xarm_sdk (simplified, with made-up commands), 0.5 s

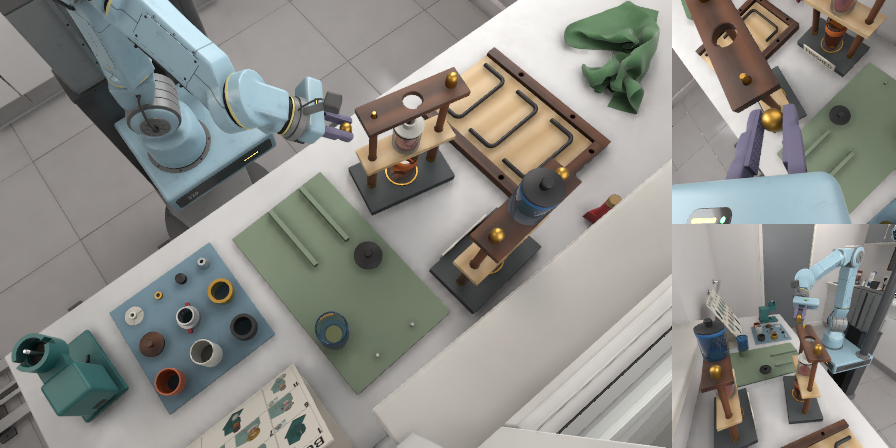R 487 230 318, 45 67 -59, 83 -55 0, 20. Base. Camera 853 -21 1055, -31 18 -93, 61 79 -5
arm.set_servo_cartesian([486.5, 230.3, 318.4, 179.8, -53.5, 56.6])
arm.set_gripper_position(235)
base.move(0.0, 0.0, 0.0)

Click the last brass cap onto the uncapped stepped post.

arm.set_servo_cartesian([477.8, 263.8, 349.2, 180.3, -53.8, 61.6])
arm.set_gripper_position(0)
